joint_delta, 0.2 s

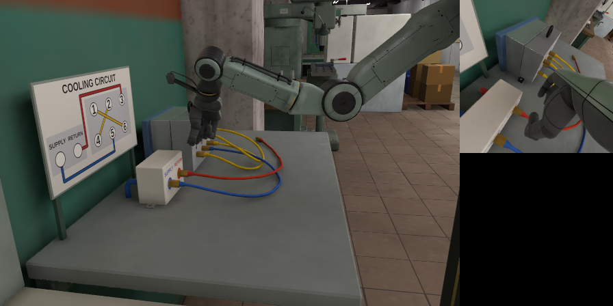R joints -76 44 69 -28 -103 93, 331 660 973, -10 28 -95, 92 -33 -20, 27, tips 22 24 129, 22 88 130, 8 53 87, -14 48 78. Torso joints 661. Base. Camera -711 792 1277, 93 -21 -30, -23 -97 -3

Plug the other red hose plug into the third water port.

R530507531508470366501t500500500i500500500m501499503r500500500 B500500500
